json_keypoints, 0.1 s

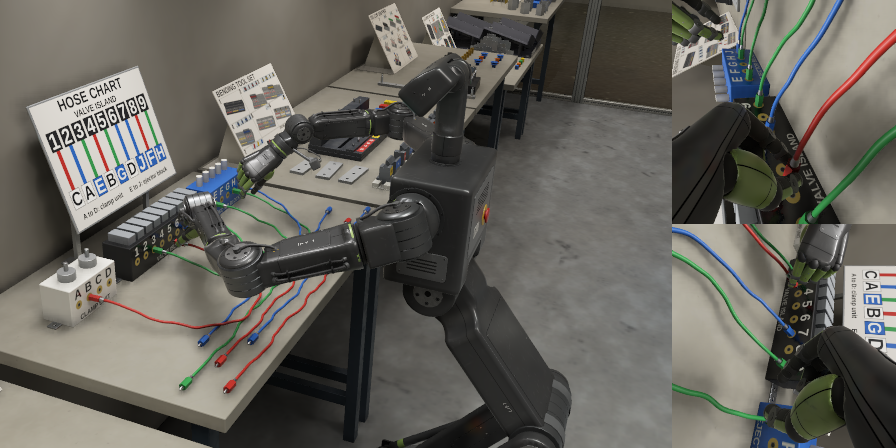R 590 -204 964, 47 -16 -87, 31 95 -1, 13, tips 15 27 124, 15 67 125, 7 43 74, -10 41 66, -21 39 59. L 653 35 911, 67 -1 -74, 5 100 3, 2, tips 16 -34 125, 16 -58 126, 7 -45 62, -10 -43 56, -22 -42 51. Base. Camera -299 1544 1804, 31 -85 -43, -93 -36 5
{"right": {"points": [533.0, -184.6, 1067.6, 584.8, -219.7, 963.8, 595.1, -188.0, 963.6], "thumb": [15.2, 26.7, 124.3], "index": [15.5, 66.9, 125.3], "middle": [6.5, 43.2, 74.1], "ring": [-9.9, 40.6, 65.8], "little": [-21.3, 38.9, 59.3]}, "left": {"points": [572.1, 36.5, 999.7, 653.6, 46.1, 911.4, 652.4, 23.7, 910.7], "thumb": [16.3, -34.3, 124.5], "index": [16.0, -58.2, 126.4], "middle": [6.7, -45.3, 62.4], "ring": [-10.1, -43.1, 55.8], "little": [-21.9, -41.9, 50.6]}, "base": [0.0, 0.0, 0.000]}

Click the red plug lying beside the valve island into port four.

{"right": {"points": [550.0, -180.4, 1061.1, 607.3, -207.3, 957.8, 612.8, -174.5, 957.7], "thumb": [15.4, 27.5, 124.3], "index": [15.4, 67.1, 125.3], "ring": [-10.0, 40.2, 65.1], "little": [-20.7, 39.0, 58.6]}, "left": {"points": [577.3, 41.3, 1012.3, 656.8, 48.8, 922.1, 656.2, 28.8, 922.2], "thumb": [17.1, -44.8, 121.2], "index": [17.4, -46.5, 122.4], "middle": [6.7, -44.6, 63.1], "ring": [-10.4, -42.8, 55.8], "little": [-21.5, -41.9, 50.5]}}
